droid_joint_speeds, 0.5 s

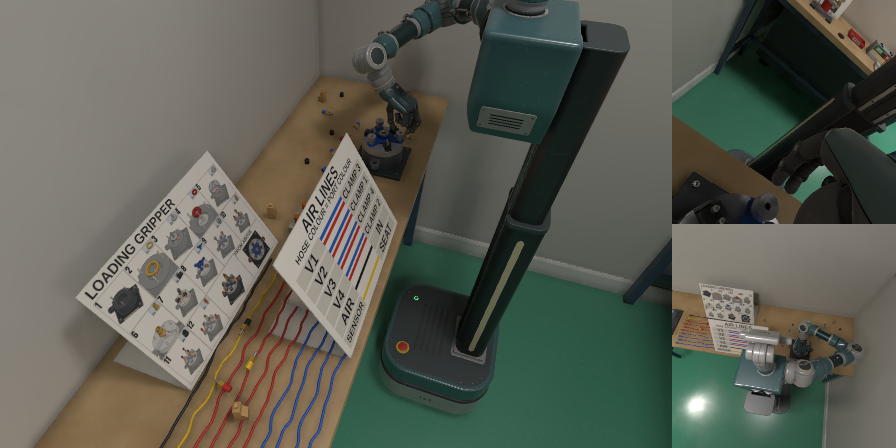R joints 60 57 -84 121 98 -97 -116, 284 -181 139, 1 0 -100, -100 1 -1, 32, tips 15 23 125, 23 70 125, 6 71 125, -10 40 66, -21 39 59. Torso joints 812. Base. Camera 95 901 884, 23 -64 -73, -94 -34 0

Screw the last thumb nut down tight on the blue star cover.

[-0.05, -0.02, -0.03, -0.05, -0.06, 0.04, -0.04, 0.68, 0.000, 0.005, -0.001, 0.000, -0.004, 0.001, 0.000, -0.004, 0.000, 0.000, 0.000, 0.000, 0.000, 0.000, 0.000, 0.000, 0.000, 0.000, 0.000]
